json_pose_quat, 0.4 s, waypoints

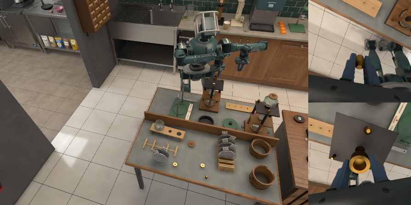R 402 20 369, 1 0 -100, 13 -99 0, 39. L 308 274 342, 1 0 -100, -19 -98 0, 17. Base. Camera 1683 -586 1480, -69 3 -73, 10 99 -5
{"right": {"position": [0.402, 0.020, 0.369], "rotation": [0.002, -0.998, -0.066, -0.003], "gripper": 0.039}, "left": {"position": [0.308, 0.274, 0.342], "rotation": [0.001, 0.995, -0.095, 0.006], "gripper": 0.017}, "base": [0.000, 0.000, 0.000]}

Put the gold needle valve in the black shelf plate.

{"right": {"position": [0.402, 0.019, 0.348], "gripper": 0.025}, "left": {"position": [0.308, 0.274, 0.343], "gripper": 0.000}}
